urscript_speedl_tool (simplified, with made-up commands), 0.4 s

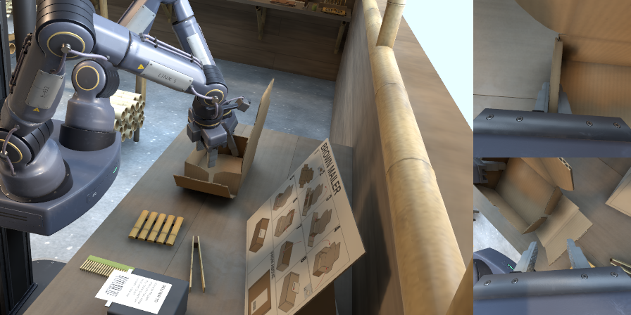R -6 531 1040, 4 92 38, 52 30 -79, 50. L 87 669 1358, 45 89 -10, -22 0 -98, 9. Base. Camera 691, 6 45 89, 99 -13 0

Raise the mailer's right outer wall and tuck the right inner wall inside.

right: speedl(in_tool([-0.066, 0.135, 0.033, 0.31, 0.45, 1.07]), a=5)
right: rq_move(139)
left: speedl(in_tool([0.000, 0.001, 0.000, 0.00, 0.00, 0.00]), a=5)
left: rq_move(240)
set_base([0.000, 0.000, 0.000])
